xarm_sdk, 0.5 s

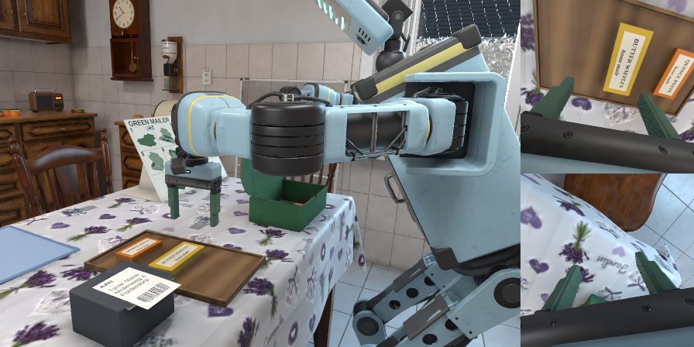R 423 -433 151, -1 -1 -100, -86 -52 1, 75. L 531 270 111, 0 -2 -100, 99 -17 0, 88. Base. Camera 246 968 394, 19 -95 -24, -98 -21 3
right.set_servo_cartesian([423.0, -433.3, 150.7, 179.2, -0.3, -58.8])
right.set_gripper_position(581)
left.set_servo_cartesian([530.6, 269.6, 111.3, -179.9, 1.0, 80.2])
left.set_gripper_position(680)
base.move(0.0, 0.0, 0.0)

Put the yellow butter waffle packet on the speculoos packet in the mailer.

left.set_servo_cartesian([563.1, 290.1, 95.1, -180.3, 0.6, 80.4])
base.move(-0.2, 0.0, 0.0)
